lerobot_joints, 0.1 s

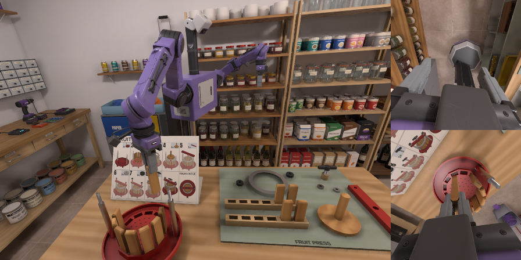R joints 159 20 -68 100 33 -65 -136, 242 -651 277, 0 0 -100, 97 -25 0, 13. L joints 159 75 49 121 -15 -132 104, 375 320 381, 0 0 -100, 22 -97 0, 94. Torso joints 835. Base. Camera 642 -1009 625, -48 78 -40, 87 49 -7
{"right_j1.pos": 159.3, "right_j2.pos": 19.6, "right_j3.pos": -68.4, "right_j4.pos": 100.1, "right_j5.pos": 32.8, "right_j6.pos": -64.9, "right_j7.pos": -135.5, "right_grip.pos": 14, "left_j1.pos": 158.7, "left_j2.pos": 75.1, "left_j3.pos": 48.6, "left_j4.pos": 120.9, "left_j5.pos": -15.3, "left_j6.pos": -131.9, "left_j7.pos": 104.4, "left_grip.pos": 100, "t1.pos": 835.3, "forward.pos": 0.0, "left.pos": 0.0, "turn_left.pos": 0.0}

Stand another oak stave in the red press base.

{"right_j1.pos": 160.4, "right_j2.pos": 24.8, "right_j3.pos": -76.0, "right_j4.pos": 93.2, "right_j5.pos": 34.7, "right_j6.pos": -69.6, "right_j7.pos": -148.6, "right_grip.pos": 0, "left_j1.pos": 158.8, "left_j2.pos": 75.2, "left_j3.pos": 48.6, "left_j4.pos": 121.1, "left_j5.pos": -15.4, "left_j6.pos": -132.0, "left_j7.pos": 104.5, "left_grip.pos": 100, "t1.pos": 836.2, "forward.pos": 0.0, "left.pos": 0.0, "turn_left.pos": 0.0}
